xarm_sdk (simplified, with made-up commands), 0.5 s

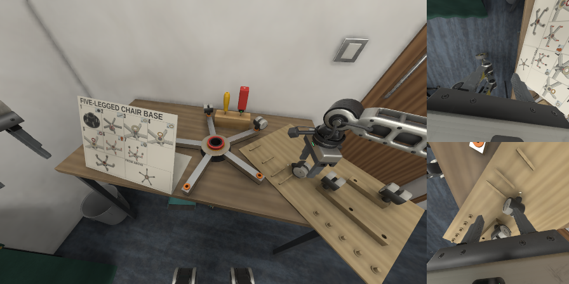R 401 -321 123, 0 -7 -100, 99 -11 0, 64. L 271 362 307, -1 -1 -100, 91 -40 0, 62. Base. Head 0 46. Camera 120 0 529, 69 0 -72, 0 -100 0
right.set_servo_cartesian([401.2, -321.2, 122.8, 179.8, 3.8, 83.6])
right.set_gripper_position(493)
left.set_servo_cartesian([271.3, 362.2, 306.8, -179.8, 0.8, 66.2])
left.set_gripper_position(480)
base.move(0.0, 0.0, 0.0)
head.move(0.1, 46.0)

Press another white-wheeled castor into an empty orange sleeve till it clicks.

right.set_servo_cartesian([376.3, -417.1, 122.9, 179.9, -2.6, 118.0])
left.set_servo_cartesian([271.4, 362.4, 306.8, -179.8, 0.8, 66.2])
base.move(0.2, 0.0, 0.0)
